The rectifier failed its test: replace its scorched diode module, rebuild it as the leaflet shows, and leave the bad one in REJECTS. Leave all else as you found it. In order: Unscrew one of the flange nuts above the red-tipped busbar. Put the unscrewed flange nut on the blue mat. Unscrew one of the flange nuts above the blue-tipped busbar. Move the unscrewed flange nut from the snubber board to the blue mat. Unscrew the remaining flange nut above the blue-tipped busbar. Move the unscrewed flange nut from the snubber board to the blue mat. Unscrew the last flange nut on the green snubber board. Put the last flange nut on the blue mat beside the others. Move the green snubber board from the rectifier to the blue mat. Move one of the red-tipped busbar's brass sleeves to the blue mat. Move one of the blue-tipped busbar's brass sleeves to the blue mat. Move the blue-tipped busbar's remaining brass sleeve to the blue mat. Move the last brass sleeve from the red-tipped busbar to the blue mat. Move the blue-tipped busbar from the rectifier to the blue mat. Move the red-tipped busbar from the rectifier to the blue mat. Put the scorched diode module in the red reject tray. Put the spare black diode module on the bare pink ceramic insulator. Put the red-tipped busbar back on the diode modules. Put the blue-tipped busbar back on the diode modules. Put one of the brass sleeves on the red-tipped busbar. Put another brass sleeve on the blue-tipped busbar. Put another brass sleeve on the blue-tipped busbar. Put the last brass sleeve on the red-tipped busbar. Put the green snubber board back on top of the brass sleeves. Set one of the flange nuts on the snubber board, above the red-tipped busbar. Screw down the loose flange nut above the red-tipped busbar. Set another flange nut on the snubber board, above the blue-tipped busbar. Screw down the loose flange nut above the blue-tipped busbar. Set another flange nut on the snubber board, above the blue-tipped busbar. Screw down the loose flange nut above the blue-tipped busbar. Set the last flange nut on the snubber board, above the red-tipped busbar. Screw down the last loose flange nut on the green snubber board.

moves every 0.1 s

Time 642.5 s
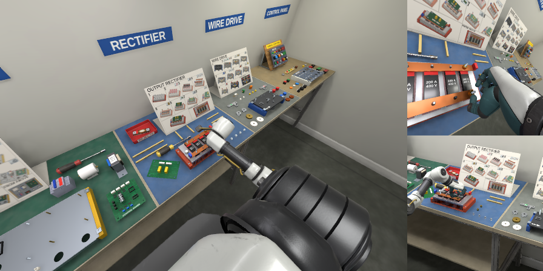C547 R518652388500600504498496600012t517528607i517566608m507544573r490541562l478540558e568619299 E460548

R518493524500490500500r500500502
R525512535500487500500r500500502
R529525541500485500500r500500502
R529529542500484501500
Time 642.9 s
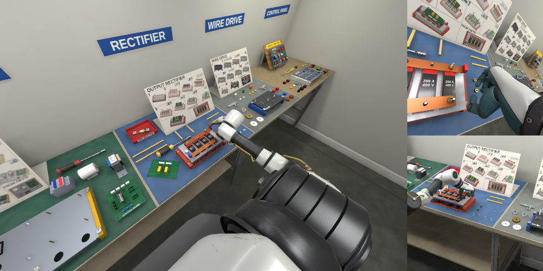C547 R528655401500600503480497598012t517528607i517566608m507544574r490541565l478539559e576609307 E460548

R525529536501486501500r500499501
R518530526501490500500
R510527514501494500500
R503520504
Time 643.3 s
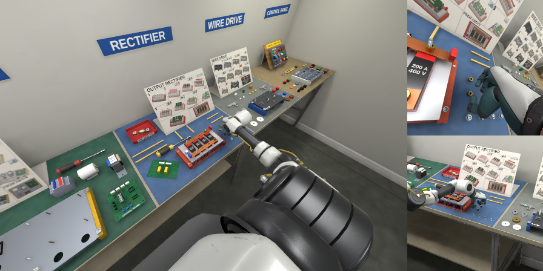C547 R536668413499600503465497594012t517528607i517566608m507544574r490540566l478539559e569609312 E460548

R500512499
R499505498
hold
hold
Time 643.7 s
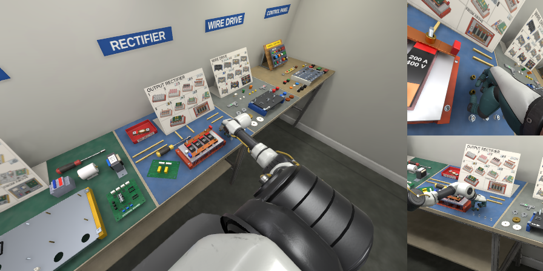C547 R536671413498600503465496594012t517528607i517566608m507544574r490540566l478539559e567611312 E460548

hold
R500505499
R500511499
R499508499
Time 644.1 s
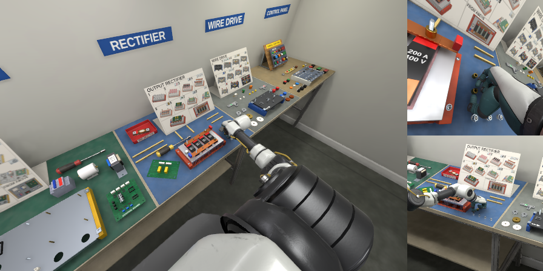C547 R536675413498600503465497594012t517528607i517566608m507544574r490540566l478539559e566612312 E460548

hold
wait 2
R500499499t500505500i500495500
hold
Ri501495500
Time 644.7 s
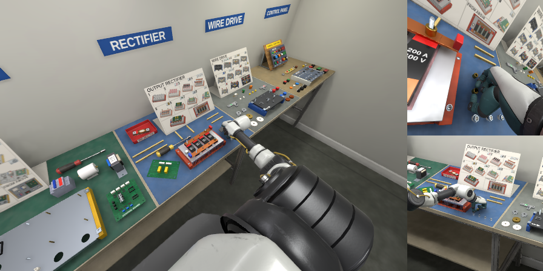C547 R536675413498600503465496594007t517531607i518562608m507544574r490540566l478539559e565612312 E460548

Ri501495500
Rt500501500i501495500
Rt500502500i500495500
Rt500500499i500499499
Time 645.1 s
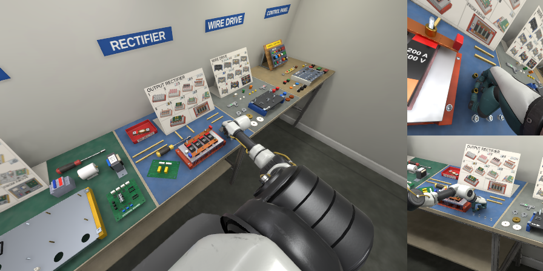C547 R536675413498600503465496594003t517532607i518558609m507544574r490540566l478539559e565612312 E460548

Rt501502498i501497498m500500498r500501498l501500499
Rt501505496i501495496m500500497r500500497l501500497
Rt501505497m500500497r500500497
R499495499t500505498i501493497m500500497r500500497l501500497
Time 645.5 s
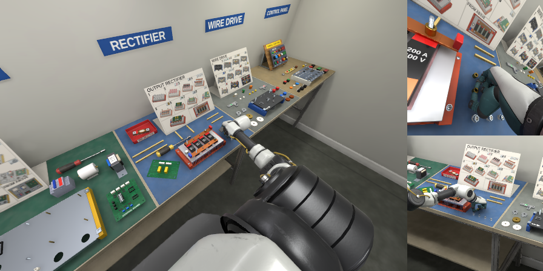C547 R536675413498600503465496594002t518534605i518558607m507544571r490540563l479539557e565612312 E460548

R499490499m500500497r500500497
R499481498m500500497r500500497l500500498
R498470497m500500497r500500497l500500498
R494458493500499499500
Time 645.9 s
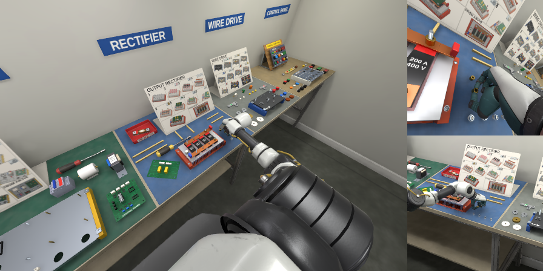C547 R536668413499600504465496594002t518534606i519558608m507544567r491540560l479540554e569610312 E460548

R486450485500498500500m500500497r500501498l500501498
R475452473500497500500
R465463462499496500500
R458477455499495500500m500501498r499501499l500501499
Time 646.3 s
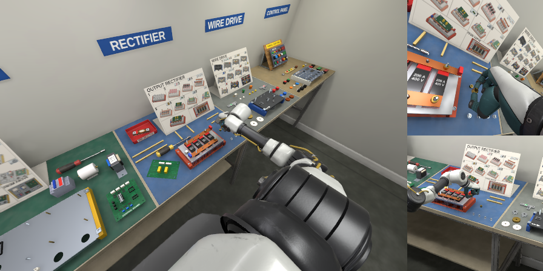C547 R526650403499600504461496592002t518534606i519558608m507544564r491541558l479541552e580603311 E460548

R455487452499495500500
R453493450499495500500
R453494451499494500500r500501499l500501499
R454494452500494500500
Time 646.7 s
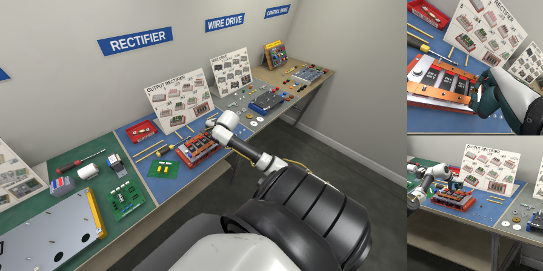C547 R508646383499600503455496589003t518534606i519558608m507545563r490542557l478542551e575614302 E460548

R454494453500495500500
R462499461499496500500
R475509474499497500500
R488514487
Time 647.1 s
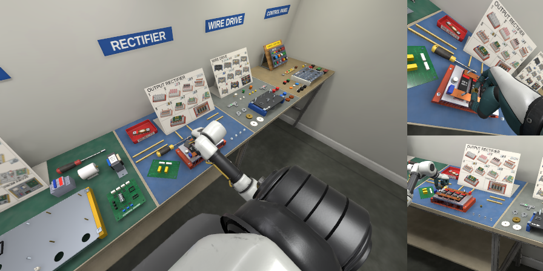C547 R494647367499600503449496586003t518534606i519558608m507545563r490542556l478542551e555628288 E460548

R496511495
R499505499
hold
hold
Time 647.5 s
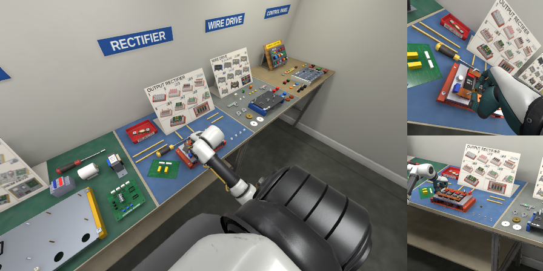C547 R493650366499600503449497586003t518534606i519558608m507545563r490542556l478542551e553630285 E460548

hold
hold
R499499499
R499499500
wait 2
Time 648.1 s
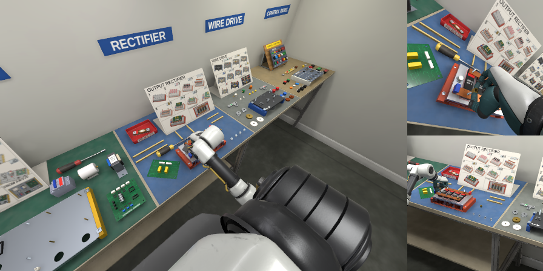C547 R493650366499600503449497586003t518534606i519558608m507545563r490542556l478542551e553630285 E460548

hold
R499502499
R499505499
R499509499
R499511500
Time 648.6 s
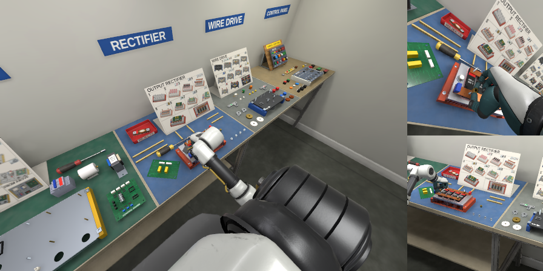C547 R493652366499600503449497586003t518534606i519558608m507545563r490542556l478542551e553630284 E460548

R499512500
R499512499
R499507499
hold
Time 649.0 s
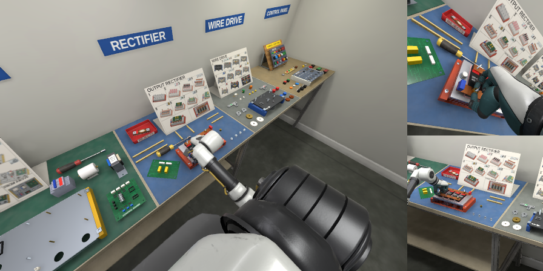C547 R493657366499600503449497586003t518534606i519558608m507545563r490542556l478542551e552631282 E460548

hold
Rt500504498i501495497r500501500
Rt500501499i500498499
Rt500499500i500501500r500499500
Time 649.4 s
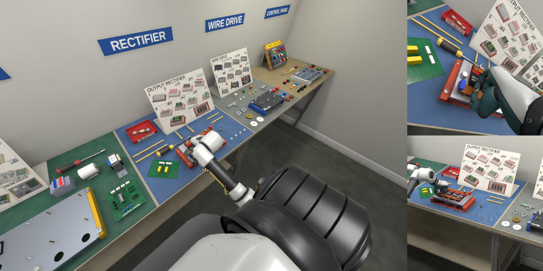C547 R493657366499600503449497586003t518534606i518558608m507545563r490543556l478542551e552631282 E460548

Rt500496501i500503500r500499500
Rt500494501i500505500
Rt500493501i499508499m500499505r500499504l500498503
Rt500498500i499505500m500499506l500499503
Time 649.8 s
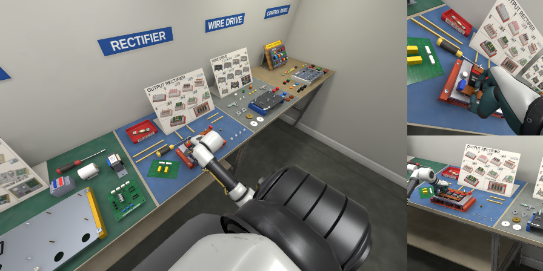C547 R493657366499600503449497586012t518528607i518564608m507545564r490541557l478542551e552631282 E460548

Rm500500506r500499507l501498505
R499497499m500500506l500499503
R499487499m500500505r500500504
R501477501l500500502
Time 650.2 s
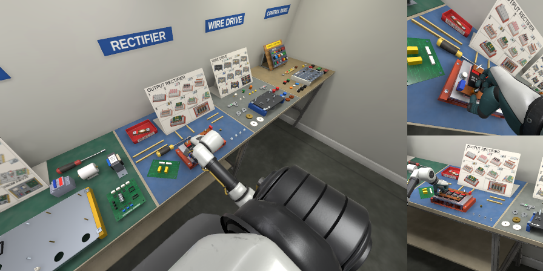C547 R493656366498600503449497586012t518528607i517566608m507544572r490540564l478540556e552630283 E460548

R507474512500501500500r500500502
R515479524500502500500
R524488538500503500500l500500502
R530497547500504500500m499500501
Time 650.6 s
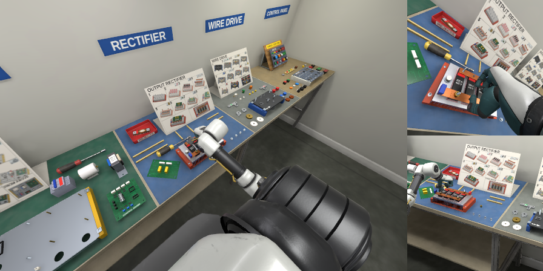C547 R499648375499600503451497587012t518528607i517566608m507544573r490540566l478540558e562624295 E460548

R533501550500505500500
R533501550500505500500l501499501
R533501550501505500500
R532500550501505500500
